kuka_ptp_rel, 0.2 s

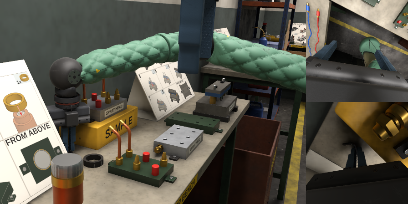R joints 103 11 -106 72 -74 81 102, 901 92 14, 0 0 -100, -69 -72 0, 6. L joints 148 73 -109 116 -58 116 -133, 515 453 351, 0 0 -100, 0 -100 0, 110. Torso joints 505. Camera 465 835 403, 25 -93 -28, -96 -27 4

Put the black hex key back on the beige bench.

R: PTP_REL {A1 0.05, A2 0.05, A3 0.02, A4 0.09, A5 0.02, A6 0.03, A7 0.04}
R: GRIP(17.4)
